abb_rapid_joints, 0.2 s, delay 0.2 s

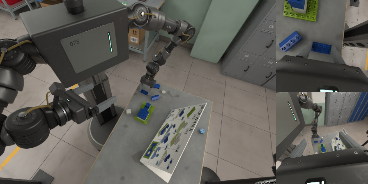R joints 60 46 -31 140 -55 25 -99, 338 -80 1328, -19 93 -31, 94 26 22, 110. L joints 31 67 -122 121 15 -28 -156, 158 295 817, 16 -41 -90, -93 -37 0, 63. Torso joints 893. Base. Camera 620 -146 1715, -45 36 -82, 60 80 3
T_ROB_R: MoveAbsJ [59.6,45.8,-30.8,139.5,-54.9,24.9,-99.4], vmax, fine, tool0;
T_ROB_R: g_MoveTo 110.0;
T_ROB_L: MoveAbsJ [31.0,67.0,-121.8,121.2,14.8,-27.9,-155.5], vmax, fine, tool0;
T_ROB_L: g_MoveTo 62.6;
Set_torso [892.8];
Set_base [0.0,0.0,0.0];

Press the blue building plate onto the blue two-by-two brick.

T_ROB_R: MoveAbsJ [59.5,45.9,-30.8,139.4,-55.0,24.9,-99.5], vmax, fine, tool0;
T_ROB_L: MoveAbsJ [37.5,69.9,-119.7,130.0,6.1,-33.9,-150.2], vmax, fine, tool0;
T_ROB_L: g_MoveTo 52.9;
Set_base [0.1,0.0,0.0];
